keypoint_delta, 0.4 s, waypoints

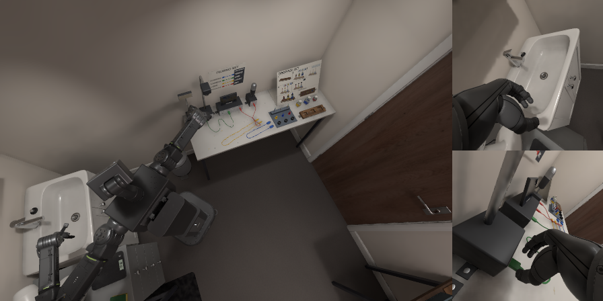R -156 1349 866, -1 100 9, 95 -2 30, 30, tips 12 18 104, 20 61 105, 5 61 105, -8 34 53, -18 33 47. L -866 1166 -26, 19 98 -3, 97 -19 -17, 26, tips 13 -20 104, 20 -59 105, 5 -59 105, -9 -34 56, -18 -33 50. Base. Camera 2239, 1 92 39, 100 -1 0

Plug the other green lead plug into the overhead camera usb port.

R515454462496499497496501497t500500500i500500500m500500500r500500502l501500502 L500500500505499499496501501t500501500i500500500m500500500l500500500 B500500500
